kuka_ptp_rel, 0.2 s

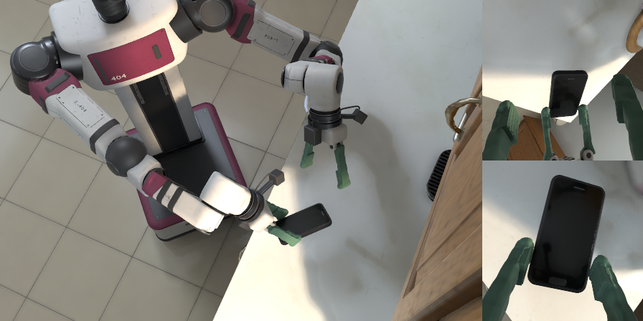R joints 82 -11 32 -152 73 -66, 582 185 99, 32 51 -80, 93 1 37, 63. L joints 38 52 123 65 -105 -27, 517 301 158, 57 -21 -79, 80 38 47, 100. Torso joints 723. Camera 921 54 1355, -38 7 -92, 35 93 -8

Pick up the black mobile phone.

R: PTP_REL {A1 1.23, A2 -0.20, A3 -3.47, A4 2.24, A5 -2.96, A6 -8.79}
R: GRIP(53.6)
L: PTP_REL {A1 0.55, A2 -0.57, A3 -1.76, A4 1.10, A5 0.95, A6 -5.73}
